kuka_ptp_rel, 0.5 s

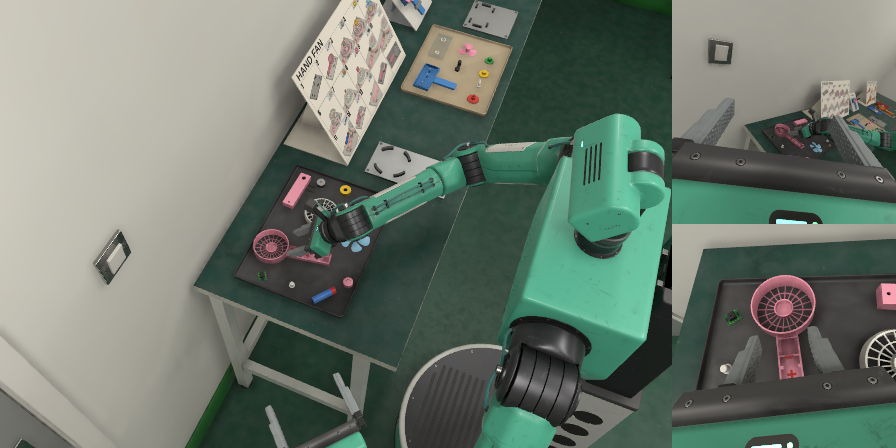R joints 38 23 -60 95 9 -65 -128, 671 -64 63, 70 13 -70, 19 -98 1, 54. L joints 3 37 53 130 -74 80 -15, 417 418 475, 73 -68 -7, -67 -73 13, 110. Torso joints 716. Base. Camera 252 718 1526, 20 -50 -84, -92 -38 1

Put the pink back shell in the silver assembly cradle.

R: PTP_REL {A1 -1.48, A2 -1.00, A3 -0.86, A4 -3.71, A5 -2.53, A6 3.10, A7 1.61}
